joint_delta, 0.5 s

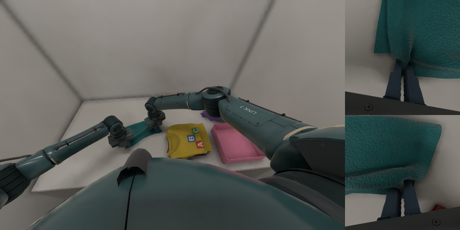R joints 69 4 -106 53 83 -64 27, 513 -21 797, 0 1 -100, 46 -89 -1, 7. L joints 48 33 -76 88 55 -78 -112, 440 158 795, 1 1 -100, 23 -97 0, 6. Torso joints 477. Base. Head -14 50. Camera 103 -19 1401, 62 -16 -77, -24 -97 0

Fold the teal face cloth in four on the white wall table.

R500500500500499500500495 L499492498491499502500501 B500500500
